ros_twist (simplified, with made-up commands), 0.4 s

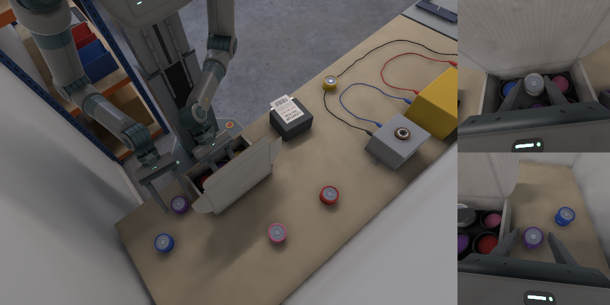R 403 -299 46, 66 -9 -75, -14 -99 0, 79. L 464 -98 51, 67 1 -74, 1 -100 0, 55. Base. Camera 818 -243 908, -45 19 -87, 60 79 -14

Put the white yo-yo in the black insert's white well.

right_twist: {linear: {x: 0.001, y: 0.000, z: -0.006}, angular: {x: 0.00, y: 0.00, z: 0.00}}
right_gripper: {position: 0.079}
left_twist: {linear: {x: 0.000, y: 0.000, z: -0.003}, angular: {x: 0.00, y: 0.00, z: 0.00}}
left_gripper: {position: 0.050}
cmd_vel: {linear: {x: 0.000, y: 0.000}, angular: {z: 0.000}}
